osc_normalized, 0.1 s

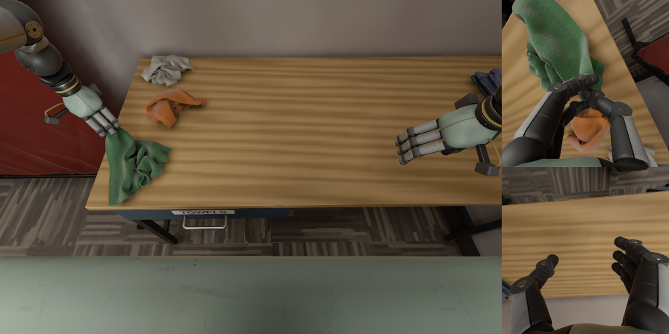R 407 -402 1001, 19 1 -98, -2 100 1, 86, tips 0 -53 145, 23 51 146, 0 51 147, -23 51 147. L 557 434 886, -10 -17 -98, 61 77 -20, 1, tips 0 4 143, 23 10 142, 0 -15 148, -23 4 142. Base. Head 0 60. Camera 120 0 1427, 49 0 -87, 0 -100 0

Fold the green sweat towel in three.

[0.000, 0.000, 0.000, 0.000, 0.000, 0.000, -0.35, 0.000, 0.000, 0.000, 0.000, 0.000, 0.000, 0.000, 0.000, 0.000, 0.000, 0.000, 0.000, -0.008, -0.014, 0.050, -0.005, -0.006, 0.093, 1.00, 0.000, 0.000, 0.000, 0.000, 0.000, 0.000, 0.000, 0.000, 0.000, 0.000, 0.000, 0.000, 0.000, 0.000, 0.000, 0.000, 0.000]
